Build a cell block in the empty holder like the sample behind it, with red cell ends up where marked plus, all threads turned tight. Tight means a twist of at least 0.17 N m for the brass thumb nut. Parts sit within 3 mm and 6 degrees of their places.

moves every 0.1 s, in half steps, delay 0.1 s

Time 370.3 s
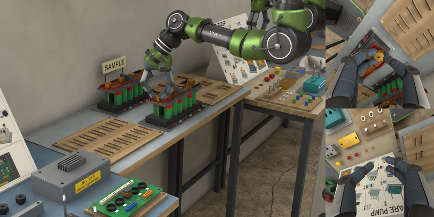C521 R601597730500600499424499435027t500478645i512521646m488521647e632566649 L499623603502600501400502491011t500515643i512486646m488489645e583566551

hold
hold
L502498496500508500500
L501496498502514501500
L501496498502520501500
L501496498502522501500
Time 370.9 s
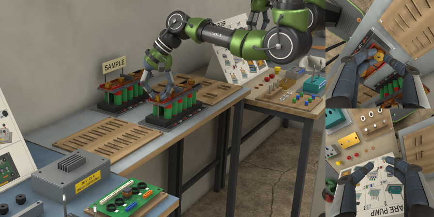C521 R601597730500600499424499435027t500478645i512521646m488521647e632566649 L499623603502600501400502495011t500515643i512486646m488489645e584566550

L501496498500522500500
L501496498500522500500
L502496496500516500500
hold
hold
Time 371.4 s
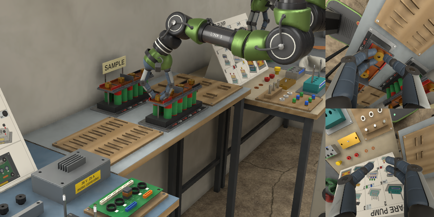C521 R601597730500600499424499435027t500478645i512521646m488521647e632566649 L499623603502600501400502509011t500515643i512485646m488489645e585566550

hold
Lt500483493i500518492m500512495
Lt500494498i500506498m500504499
Lt500501500i500499500m500499500
L502498496t500502500i500498500m500498500
Lt500502500i500498500m500497500
hold
Lm500499499
